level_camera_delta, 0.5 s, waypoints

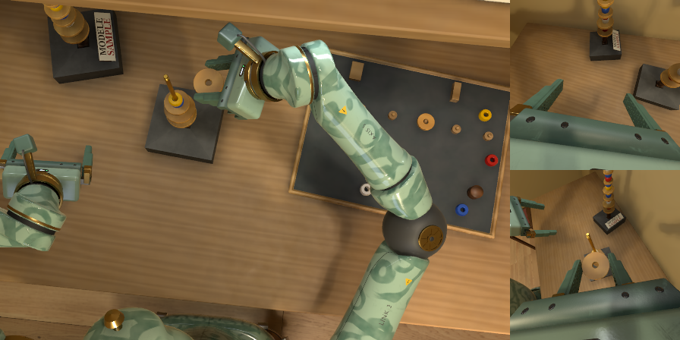R -73 838 305, -67 71 21, 30 0 96, 47. L -350 936 216, -18 73 66, 97 24 -1, 110. Base. Camera 1154, 0 98 19, 100 0 0

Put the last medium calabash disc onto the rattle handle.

R474490501500500500492 L500500500 B500500500
